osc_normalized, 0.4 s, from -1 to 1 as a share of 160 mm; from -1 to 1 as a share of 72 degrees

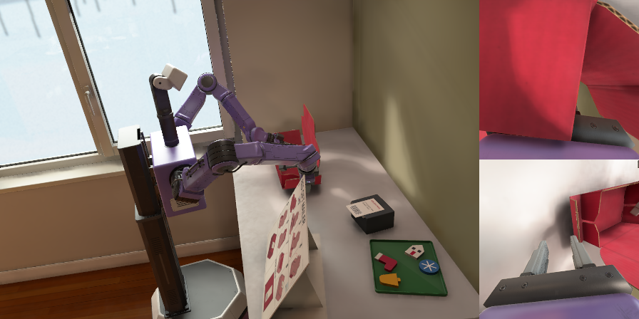R 523 -248 901, 8 46 -88, 15 87 47, 44. L 612 125 854, 85 -16 -50, 18 98 0, 6. Base. Camera 72 -1558 1825, 14 86 -49, 96 -23 -13

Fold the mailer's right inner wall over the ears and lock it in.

[-0.060, 0.093, -0.026, -0.003, 0.000, -0.011, 0.06, -0.013, 0.109, -0.025, -0.006, -0.015, -0.008, 0.99, 0.000, 0.000, 0.000]
